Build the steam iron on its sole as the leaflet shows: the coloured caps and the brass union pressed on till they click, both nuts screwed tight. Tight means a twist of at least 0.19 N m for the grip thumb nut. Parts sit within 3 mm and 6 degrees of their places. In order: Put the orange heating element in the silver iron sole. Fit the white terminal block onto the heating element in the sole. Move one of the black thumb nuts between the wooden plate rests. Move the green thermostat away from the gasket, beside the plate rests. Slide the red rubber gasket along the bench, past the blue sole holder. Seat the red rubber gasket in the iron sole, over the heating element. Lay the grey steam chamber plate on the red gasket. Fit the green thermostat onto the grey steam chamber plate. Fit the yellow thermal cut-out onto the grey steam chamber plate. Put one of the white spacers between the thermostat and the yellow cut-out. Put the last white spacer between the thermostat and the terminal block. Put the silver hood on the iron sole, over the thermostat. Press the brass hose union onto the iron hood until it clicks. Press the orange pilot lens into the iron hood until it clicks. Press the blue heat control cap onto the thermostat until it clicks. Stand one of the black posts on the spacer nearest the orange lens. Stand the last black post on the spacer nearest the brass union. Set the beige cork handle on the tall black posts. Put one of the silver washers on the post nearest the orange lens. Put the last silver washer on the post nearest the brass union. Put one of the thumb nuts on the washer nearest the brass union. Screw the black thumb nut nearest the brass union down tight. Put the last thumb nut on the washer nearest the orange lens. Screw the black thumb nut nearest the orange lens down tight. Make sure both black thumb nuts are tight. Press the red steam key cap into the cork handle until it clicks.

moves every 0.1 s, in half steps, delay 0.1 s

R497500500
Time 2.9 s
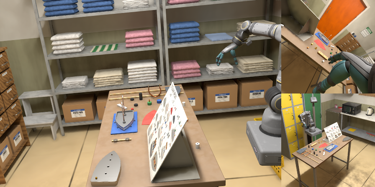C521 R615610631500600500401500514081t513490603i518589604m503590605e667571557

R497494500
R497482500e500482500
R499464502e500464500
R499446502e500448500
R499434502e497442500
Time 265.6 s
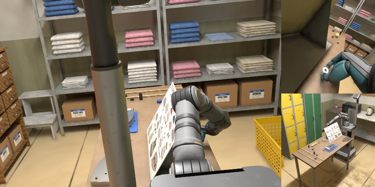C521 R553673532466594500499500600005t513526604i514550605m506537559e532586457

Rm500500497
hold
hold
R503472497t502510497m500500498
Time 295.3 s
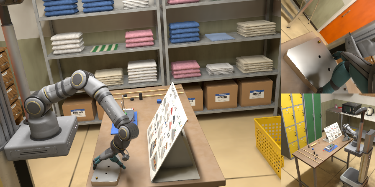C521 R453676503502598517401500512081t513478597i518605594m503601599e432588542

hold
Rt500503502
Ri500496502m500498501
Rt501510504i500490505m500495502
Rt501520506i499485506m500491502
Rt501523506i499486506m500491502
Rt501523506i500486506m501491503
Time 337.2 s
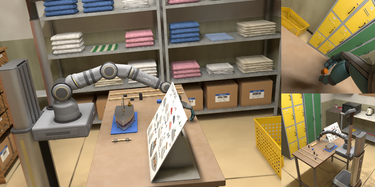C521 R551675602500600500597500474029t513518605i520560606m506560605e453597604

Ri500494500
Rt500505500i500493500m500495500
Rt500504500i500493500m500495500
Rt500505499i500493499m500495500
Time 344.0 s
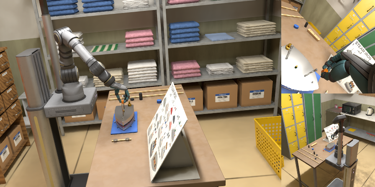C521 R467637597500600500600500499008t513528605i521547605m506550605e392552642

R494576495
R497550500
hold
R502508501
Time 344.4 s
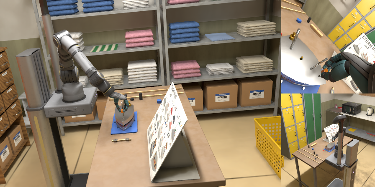C521 R464651595500600500600500499008t513528605i521547605m506550605e393556634

hold
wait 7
R502514491t502511496i499495499m499495498
R502528486t502517494i498493498m499493497
R503536484t502518493i498491497m499492496
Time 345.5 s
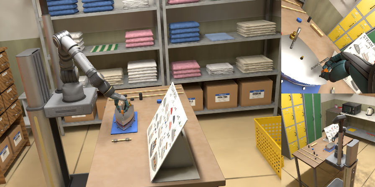C521 R465651595500600500600500499008t513528605i521547605m506550605e393556633

R502532491t501511496i498493498m500494498
R501528496i498493497
R501524498
R500522500
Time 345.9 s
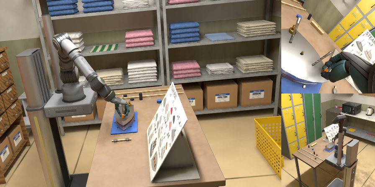C521 R465657593500600500600500499007t513529604i521547606m505550605e393559628

R502520501
R500516500
Rt502514495m499494497
Rt502516494m499493497
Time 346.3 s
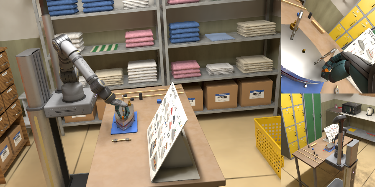C521 R465659593500600500600500499007t513529604i520546605m505549605e393560626

Rt502518494i498493498m500492497
Rt502517494
hold
Ri498492497m499492496
hold
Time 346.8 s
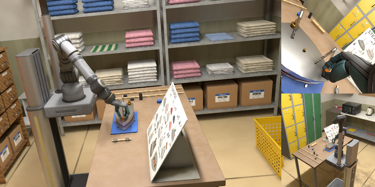C521 R465659593500600500600500499006t513529604i520546606m505550605e393560626

R502504501
R502500501
R503496500
R501492498
R500492500
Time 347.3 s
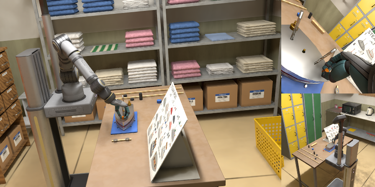C521 R465659593500600500600500499006t512529604i520546605m505549605e393560627

R501494498
Rt502514495i499493497m500493497
Rt502511496i499494498m500494498
hold
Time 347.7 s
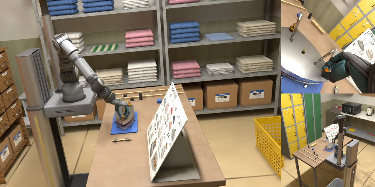C521 R465658593500600500600500499006t512530604i520547606m505549605e393560627

hold
R500500500
R500502500t501508497i498495498m500495498
Rt500503499i499498499m500498499
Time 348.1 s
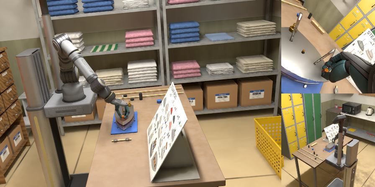C521 R465658593500600500600500499006t513529604i521547606m505550605e393560627

Rt500499500i500501500m500501500
Rt500499500i500502500m500502500
Rt500499500i500502500m500502500
Rt500498500i500502500m500502500
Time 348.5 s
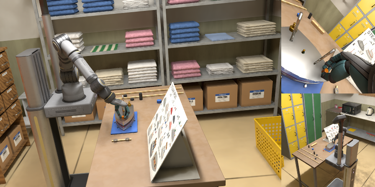C521 R465658593500600500600500499011t512527604i520549606m505552605e393560627

Rt500494500i500507500m500505500
Ri500509500m500505500
Rt500497500i500506500m501504500
hold
hold
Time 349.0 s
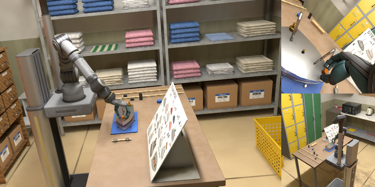C521 R465658593500600500600500499022t512522604i520557606m505557605e393560627

hold
hold
R502502501
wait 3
R502472501
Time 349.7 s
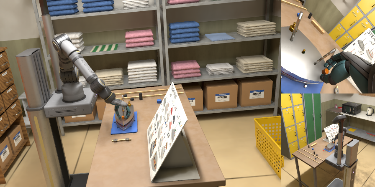C521 R465659593500600500600500499023t512522604i520557606m505557605e393560627

R503440500
R503402500
R506380505t500497501i500502500m500502500
R518376526t500492501i500508500m500508500
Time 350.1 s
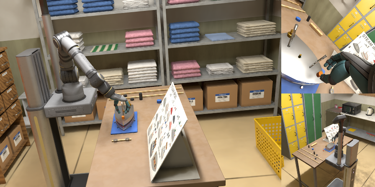C521 R465649593500600500600500499023t512522604i520557606m505557605e393557632

R532392551t500489500i500511500m500511500
R552436578
R565482600
R574518610
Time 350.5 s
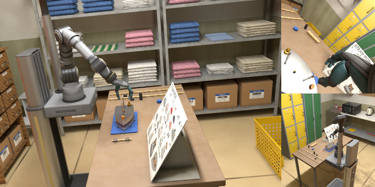C521 R470633601500600500600500499043t512512605i520568606m506568605e393552645

R576536615
R577544616
R577546616500498500500
R577546616
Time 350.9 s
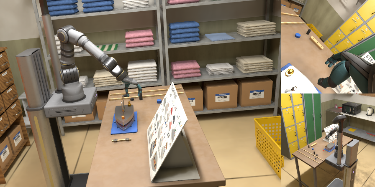C521 R482639619500600500600500499045t512511604i520568606m506569605e396551647

R576548617
R577548616
R576548617
R576546617
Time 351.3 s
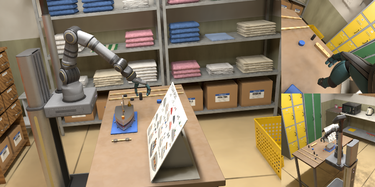C521 R493646635499600500600501500045t512511604i520568606m506569605e405553648

R578546619
R578546619
R576546617
R574546613
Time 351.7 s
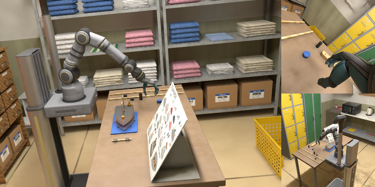C521 R506654656499600501600501500045t512511604i520568606m506569605e418558655

R568544605
R552544581498498499500
R533542554
R516530527
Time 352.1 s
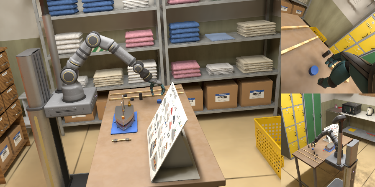C521 R517661672499600500600501500045t512511604i520568606m506569605e428565667

hold
hold
hold
hold
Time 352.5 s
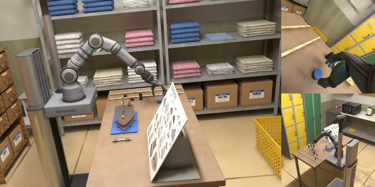C521 R518664674500600500600500501045t512511604i520568606m506569605e431568670

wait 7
R500498497
hold
hold
hold
R500522500
R502542501
R502558501
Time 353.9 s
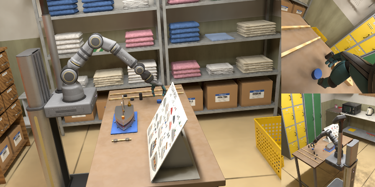C521 R518665674500600500600500501045t512511604i520568606m506569605e431568670

R500556500
R501540498
hold
hold
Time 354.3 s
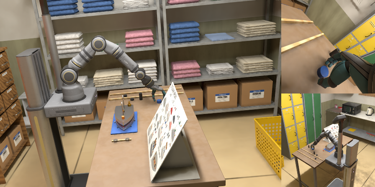C521 R518673674500600500600500501045t512511604i520568606m506569605e435573670

R498502499t500504500i499497500m500497500
Rt500506500i499495500m500495500
Ri500495500m500495500
Rt500504500i500494500m500495500
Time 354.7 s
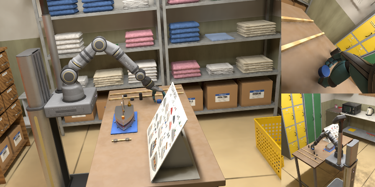C521 R518674674500600500600500501040t512514604i520566606m506566605e435573670

Rt500504500i500493500m500495500
Ri500493500m500495500
Rt500504500i500493500m500494500
Rt500499500i500498499m500494500
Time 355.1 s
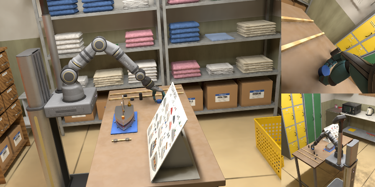C521 R518674674500600500600500501029t512518604i520559606m505560605e435573670

Rm500494500
Rt501504499i500495499m500499499
Rt501509499i499494499m500499499
Rt501507499m500500499
